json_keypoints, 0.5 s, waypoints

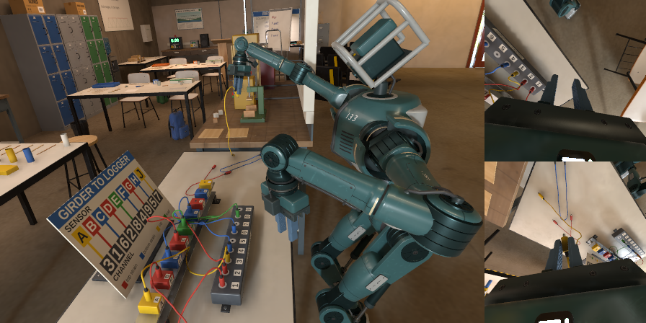R 543 -425 381, 14 17 -98, -78 63 0, 13. L 322 406 225, -8 -6 -100, -64 77 0, 29. Base. Camera 333 968 672, 14 -90 -42, -99 -12 -6
{"right": {"points": [526.9, -445.4, 497.8, 556.0, -435.0, 380.7, 530.6, -414.5, 380.8]}, "left": {"points": [331.2, 412.8, 344.2, 306.6, 424.4, 224.8, 337.7, 386.9, 224.7]}, "base": [0.0, 0.0, 0.000]}

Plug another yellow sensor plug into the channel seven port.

{"right": {"points": [477.7, -439.9, 573.1, 545.6, -403.2, 480.7, 533.7, -386.6, 480.8]}, "left": {"points": [331.6, 412.2, 344.1, 307.0, 423.7, 224.7, 338.1, 386.3, 224.6]}, "base": [-0.2, 0.0, 0.000]}
